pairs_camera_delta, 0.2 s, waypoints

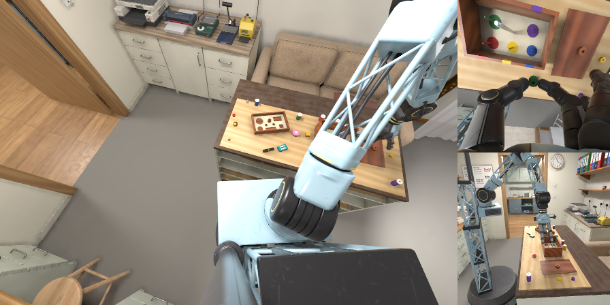R 696 -65 884, 3 42 91, 99 13 -9, 15, tips 0 -21 176, 30 110 167, 0 18 179, -30 111 168. Camera 952, 0 -43 -90

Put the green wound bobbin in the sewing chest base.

position x=-35 y=-52 z=+3 rotation rx=-0.5 ry=-2.1 rz=-5.6 grip=-15 thumb thumb_x=+0 thumb_y=+4 thumb_z=-1 index index_x=+0 index_y=+0 index_z=+0 middle middle_x=+0 middle_y=-6 middle_z=-2 ring ring_x=+0 ring_y=+0 ring_z=+0
